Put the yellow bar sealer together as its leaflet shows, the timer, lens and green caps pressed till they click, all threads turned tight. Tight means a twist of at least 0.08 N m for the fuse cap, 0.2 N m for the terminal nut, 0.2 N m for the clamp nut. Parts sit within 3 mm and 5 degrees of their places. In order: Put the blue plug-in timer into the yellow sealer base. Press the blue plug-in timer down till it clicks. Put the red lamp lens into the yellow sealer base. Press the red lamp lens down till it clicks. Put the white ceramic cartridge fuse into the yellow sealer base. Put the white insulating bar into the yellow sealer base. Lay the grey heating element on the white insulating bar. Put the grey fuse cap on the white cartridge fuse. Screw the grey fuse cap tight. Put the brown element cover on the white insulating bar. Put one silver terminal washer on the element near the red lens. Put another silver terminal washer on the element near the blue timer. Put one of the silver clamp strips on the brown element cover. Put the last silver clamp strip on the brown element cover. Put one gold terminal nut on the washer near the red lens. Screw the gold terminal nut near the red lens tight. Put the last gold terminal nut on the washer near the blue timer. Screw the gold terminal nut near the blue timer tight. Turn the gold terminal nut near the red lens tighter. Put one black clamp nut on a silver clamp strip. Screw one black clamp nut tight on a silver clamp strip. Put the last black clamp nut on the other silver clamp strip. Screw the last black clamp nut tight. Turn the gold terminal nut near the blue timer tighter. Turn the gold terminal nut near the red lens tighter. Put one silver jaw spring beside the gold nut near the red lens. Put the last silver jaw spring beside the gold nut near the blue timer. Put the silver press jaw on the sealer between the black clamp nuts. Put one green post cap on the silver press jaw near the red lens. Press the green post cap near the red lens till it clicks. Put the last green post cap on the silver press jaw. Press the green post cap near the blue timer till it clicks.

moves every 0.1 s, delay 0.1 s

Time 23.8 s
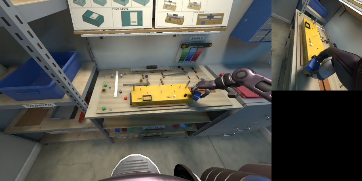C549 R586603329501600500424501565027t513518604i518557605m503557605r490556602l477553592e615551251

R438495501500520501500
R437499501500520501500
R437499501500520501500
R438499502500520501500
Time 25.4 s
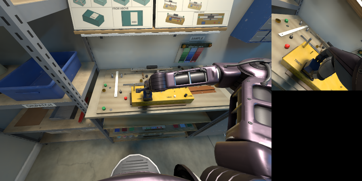C549 R518602332500600500492500600027t513518604i518557605m503557605r490556602l477553592e585542297

hold
Re499490499
hold
hold
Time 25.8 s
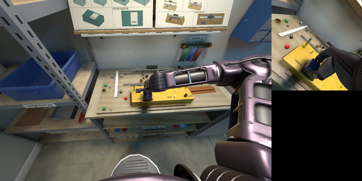C549 R518601332500600500491500600027t513518604i518557605m503557605r490556602l477553592e584538296

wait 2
R500500500
R500503500
R501505500
R501505500
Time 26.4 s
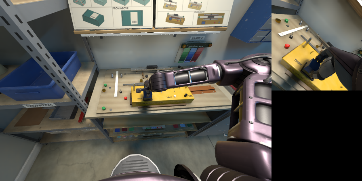C549 R518602332500600500491500600027t513518604i518557605m503557605r490556602l477553592e585539297

R501505500
R501505499500499500500
R501505499m500497499r500499499
R500503499
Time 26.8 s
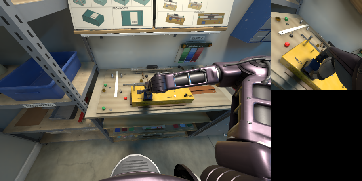C549 R519605332500600500491500600027t513518604i518557605m503557605r490556602l477553592e585541296

R499503500
R499503499
R499503499
R499503499
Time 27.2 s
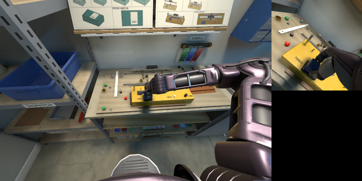C549 R519606332500600500491500600027t513518604i518557605m503557605r490556602l477553592e585541296

R499503499
R499503499r499500500e498499501
R500504499
R500504500
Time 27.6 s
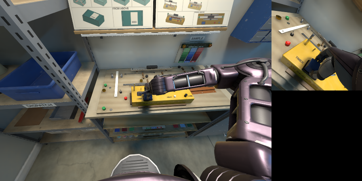C549 R519607332500600500490500600026t513518604i518557605m503557605r489556602l477553592e585542297

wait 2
R500500500
hold
Rt498508498r501499500
R500500499
hold
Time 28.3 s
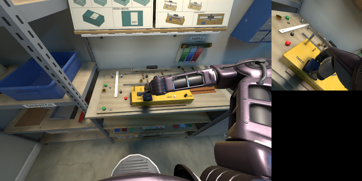C549 R519608333500600500490500600026t513518604i518557605m503556605r489556602l477553592e585542297

hold
R501500500t499504500i500498500m500499500
Rt500501500i500499500m500499500r499500500
Rt500498500i500502500m500502500r500502500l500502500
Rt500496500i500504500m500504500r500505500l500505500
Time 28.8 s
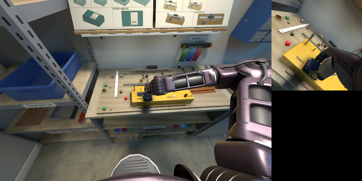C549 R519608333500600500491500600028t514517605i518558606m503557605r489556602l477553592e585542297

Rt499493500i500510500m500510500r500510500l500513500
Ri500508500l500512500
Rt499498500m500506500r500506500l500510500
hold
